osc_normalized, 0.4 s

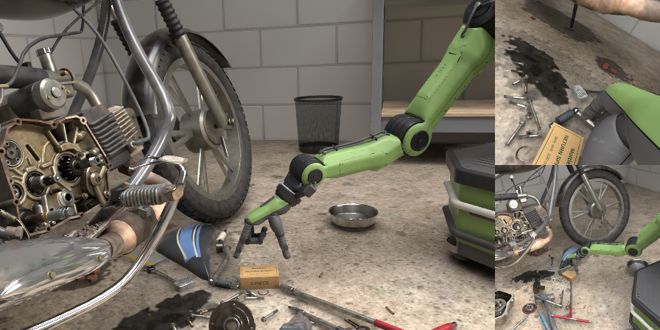R 665 -291 70, 12 11 -99, 88 -47 5, 72, tips 15 -12 123, 16 105 124, 6 44 75, -10 40 66. Camera 1140 579 519, -45 -86 -23, -88 47 -4

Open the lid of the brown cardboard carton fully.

[0.112, 0.125, -0.167, 0.064, 0.050, 0.014, -0.50, 0.000, 0.000, 0.000, 0.000, 0.000, 0.000, 0.000, 0.000, 0.000, 0.000, 0.000, 0.000]
